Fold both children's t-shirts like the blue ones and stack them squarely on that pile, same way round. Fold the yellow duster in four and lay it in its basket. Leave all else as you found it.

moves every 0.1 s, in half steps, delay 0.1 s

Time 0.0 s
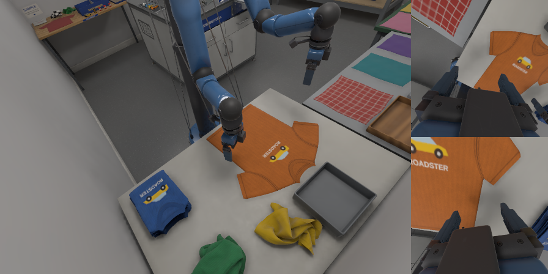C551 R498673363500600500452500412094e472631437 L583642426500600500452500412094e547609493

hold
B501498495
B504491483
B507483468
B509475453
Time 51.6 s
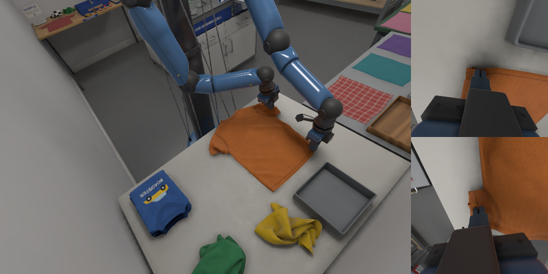C551 R549687433524595519425530441002e457629427 L582694371500600498422499438002e549606438

R477482484515500485500 L494492495
R476484481513500484500 L494492495
R476486481513500484500 L492494494
R475488478513500484500 L492494494499500497500
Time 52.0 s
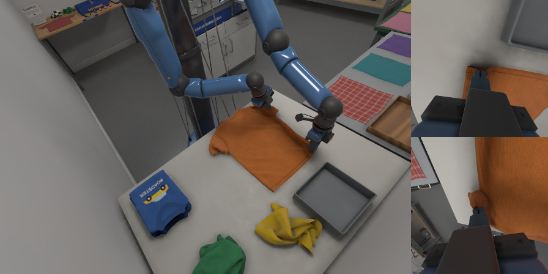C551 R544683430535589528430545445002e446631426 L581693369500600498422499438002e548607438

R474490477513500484500 L492494494
R471490478513500484500 L492496494
R471494478513500484500 L493496492
R472496476512500486500 L492496494
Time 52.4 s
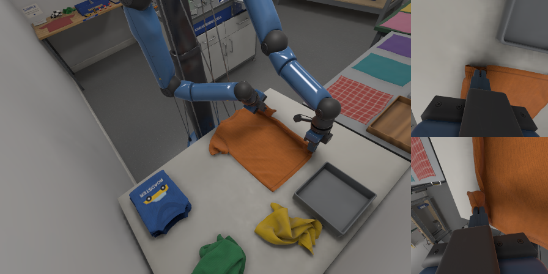C551 R538681425546581537437559450002e436632428 L579692368501600498422500438002e547607438

R471500474506500492500 L492498494
R468504474 L492500494498500499500
R468506474 L491502495
R468508474 L491502495
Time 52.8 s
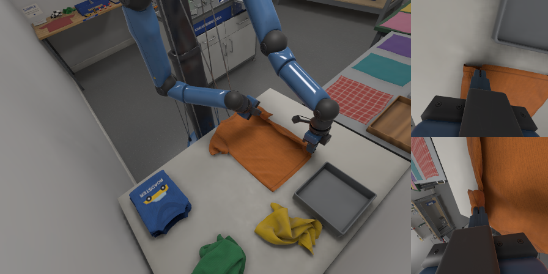C551 R531681419550577540440564452002e430632430 L577691366502600497422500438002e546607437

R470510475 L492502494
R470514475 L492502494
R471520478 L491506495498500499500
R473524479 L493508496
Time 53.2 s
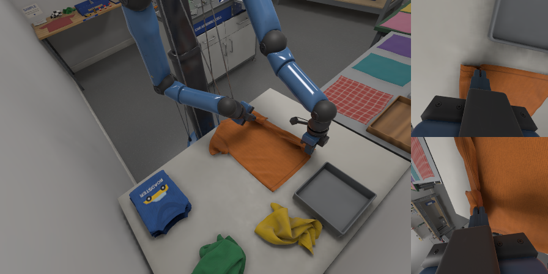C551 R524684413550577540440564452002e428632433 L576692365502600497422500438002e545606436

R478528482 L494508499
R483530485 L495508497
R488532489 L495510497498500499500
R490532493 L496510500
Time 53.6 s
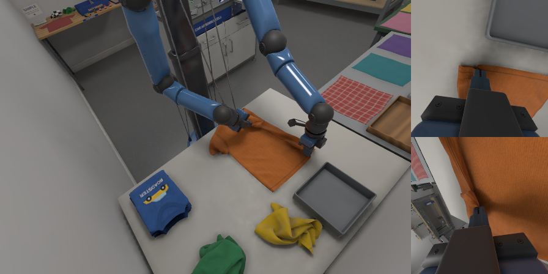C551 R519690410550577540440564452002e427631434 L574694365502600496422500438002e544606435

R494526495 L497510501
R496520498 L497508501
R498510499
R498502499 L500500500
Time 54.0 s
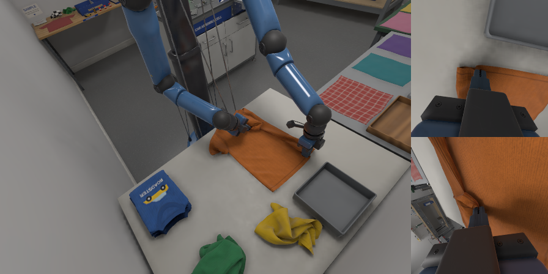C551 R518696409550577540440564452002e428631434 L573696365503600496422499438002e544605435

hold
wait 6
R500498500 L497498496498500499500
R499498497 L494494495
R497496496 L489492490497500496500
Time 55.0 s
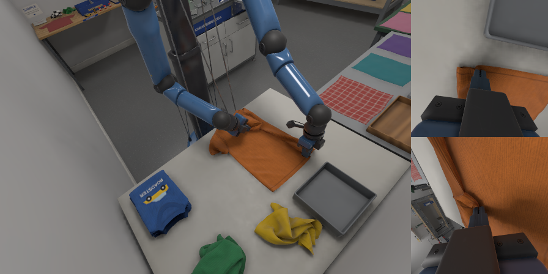C551 R518695409550577540440564452002e428631434 L573696364503600495422499438002e544606435

R496494495 L487492486496500495500
R496496495 L485494485496500495500
R496498495 L483496485496500495500
R494498495 L484498483496500495500
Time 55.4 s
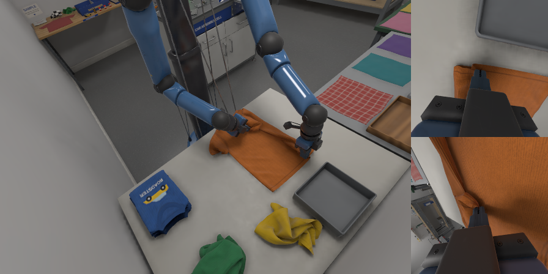C551 R517695408550577540440564452002e428631434 L571695362506600493422500438002e541607436

R494498495 L486500484496500495500
R496500495 L485502485
R495502497 L484504487496500498500
R495502497 L489504487495500497500
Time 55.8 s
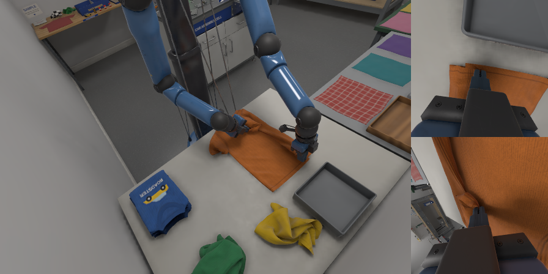C551 R516695407550577540440564452002e428631434 L567695358509599490421501438002e539607435

R496502498 L492504494
L496502495
hold
hold
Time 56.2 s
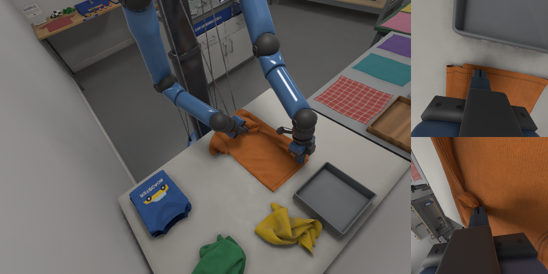C551 R515695406550577540440564452002e428631435 L565696356510599488421500438002e538607434

hold
hold
R498494499500500500512 L496498500500500500512
R495490497500500500525 L493498496500500500525
R490488493496500503500 L490498493498500499500
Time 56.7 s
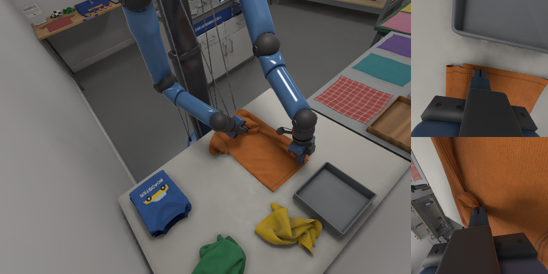C551 R515695406550577540440564452002e428631435 L565695356510599488421500438002e538607434

R489488490494500508528 L489496490497500496527
R490488493492500511500 L490494493497500496500
R491488495489500512500 L491492495496500498500
R496486498488500514500 L494490499
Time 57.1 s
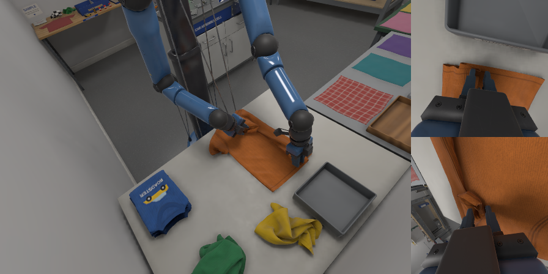C551 R513692404546581536436559450030e427631435 L563695354511598486421500438028e536607434

R500482500488500514500 L496486500
R502480501488500514500 L497482501
R501480503487500516500 L496480503
R504476502488500514500 L496476503502500501500
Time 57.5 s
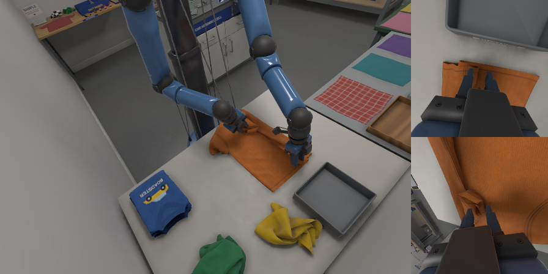C551 R513688404537589529430546445030e427631434 L561692354512598485421500438029e535610437

R505474503488500514500 L495474504
R504474505488500514500 L497472505
R506476505491500513500 L497472505
R506480505493500510500 L498476504
